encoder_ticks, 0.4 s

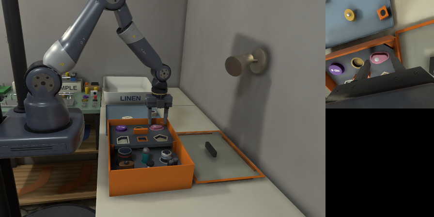R joints -9 43 94 0 43 -81, 489 70 102, -1 -1 -100, 100 1 -1, 58. Torso joints 503. Base. Camera 269 -869 533, 23 90 -36, 97 -22 7
1942,2543,3114,2043,2539,1130,58,503,0,0,2048

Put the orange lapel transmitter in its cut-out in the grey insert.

1859,2571,3021,2042,2603,1156,44,503,0,0,2048
